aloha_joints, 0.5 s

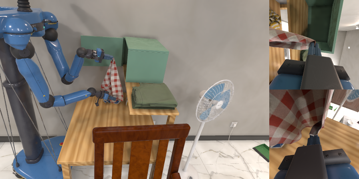R joints -31 6 88 -13 -33 -4, 598 69 151, 81 35 -47, 51 -81 28, 2. L joints -37 20 132 -54 -86 102, 559 85 517, 93 32 -20, 25 -11 96, 3. Torso joints 710. Base. Camera 570 -1182 932, 14 87 -47, 99 -10 10
[-0.639, 0.354, 2.311, -0.948, -1.496, 1.778, 0.03, -0.548, 0.107, 1.542, -0.227, -0.580, -0.066, 0.02, 0.710, 0.000, 0.000, 0.000]

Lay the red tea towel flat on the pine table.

[-0.516, 0.182, 2.469, -0.535, -1.297, 1.676, 0.06, -0.471, 0.147, 1.489, 0.045, -0.546, -0.534, 0.05, 0.710, 0.000, 0.000, 0.000]
